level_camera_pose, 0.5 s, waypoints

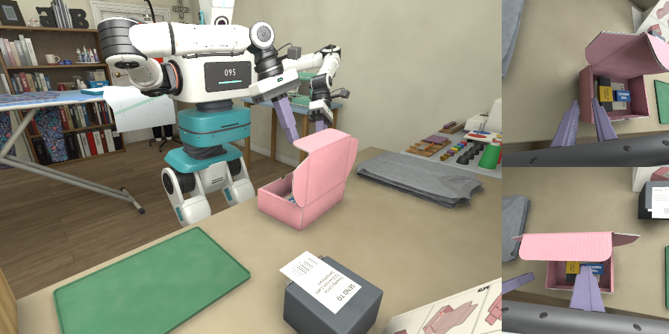R 112 212 675, 36 93 -12, -75 21 -62, 0. L 240 318 839, -4 81 -58, -52 -51 -68, 26. Base. Camera 1213, 0 40 92, 100 0 0
R528553419536593488425521438000 L560580460496581442448449432026 B500500500

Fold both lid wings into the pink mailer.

R514551404522597499403522501040 L568561461497593462509463408040
